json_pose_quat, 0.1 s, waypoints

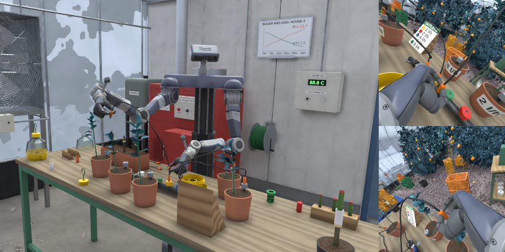R 694 -332 403, 18 82 -54, 98 -22 0, 2, tips 17 34 107, 19 57 107, 7 45 62, -10 43 55, -22 42 51. L 570 -81 103, 47 -74 -47, -84 -54 0, 2, tips 18 -34 107, 19 -57 107, 6 -45 63, -10 -44 56, -22 -42 51. Base. Camera 2078 327 624, -97 -19 -18, -20 98 3
{"right": {"position": [0.694, -0.332, 0.403], "rotation": [0.300, -0.685, -0.549, -0.374], "gripper": 0.002, "thumb": [0.017, 0.034, 0.107], "index": [0.019, 0.057, 0.107], "middle": [0.007, 0.045, 0.062], "ring": [-0.010, 0.043, 0.055], "little": [-0.022, 0.042, 0.051]}, "left": {"position": [0.570, -0.081, 0.103], "rotation": [0.245, 0.752, -0.414, 0.450], "gripper": 0.002, "thumb": [0.018, -0.034, 0.107], "index": [0.019, -0.057, 0.107], "middle": [0.006, -0.045, 0.063], "ring": [-0.010, -0.044, 0.056], "little": [-0.022, -0.042, 0.051]}, "base": [0.000, 0.000, 0.000]}

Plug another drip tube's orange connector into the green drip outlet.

{"right": {"gripper": 0.000, "thumb": [0.018, 0.045, 0.102], "index": [0.021, 0.045, 0.099], "ring": [-0.010, 0.044, 0.056]}, "left": {"position": [0.572, -0.084, 0.102], "gripper": 0.001, "thumb": [0.018, -0.044, 0.103], "index": [0.022, -0.046, 0.099], "little": [-0.022, -0.043, 0.051]}}
